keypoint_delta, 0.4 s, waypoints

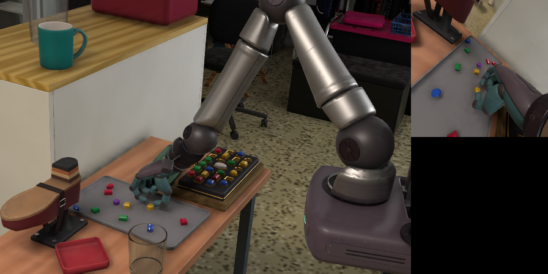R -76 788 1312, 0 100 0, -90 0 44, 10, tips 17 29 106, 18 65 108, 6 43 74, -10 40 66, -22 39 60. Camera 1584, 3 41 91, 100 -8 0

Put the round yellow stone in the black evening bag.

R500510500505499498496499501t500499501i500500500m500500500r500501500l500500500
